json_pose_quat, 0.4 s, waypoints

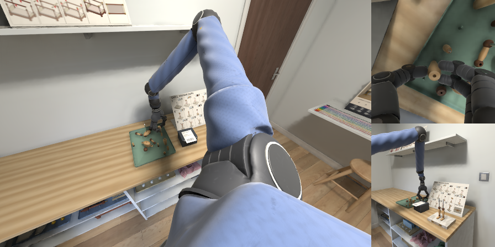R 695 -582 40, 1 0 -100, 2 100 0, 18, tips 0 -22 158, 15 19 160, -15 20 160. Base. Head -56 40. Camera 104 -79 725, 42 -63 -65, -83 -56 0
{"arm": {"position": [0.695, -0.582, 0.040], "rotation": [0.003, 0.009, 1.000, -0.001], "gripper": 0.018, "thumb": [0.000, -0.022, 0.158], "index": [0.015, 0.019, 0.160], "middle": [-0.015, 0.020, 0.160]}, "base": [0.000, 0.000, 0.000], "head": [-0.981, 0.695]}

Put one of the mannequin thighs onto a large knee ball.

{"arm": {"position": [0.695, -0.582, 0.047], "gripper": 0.002, "thumb": [0.000, -0.018, 0.157], "index": [0.015, 0.016, 0.159], "middle": [-0.015, 0.018, 0.159]}, "head": [-0.978, 0.695]}
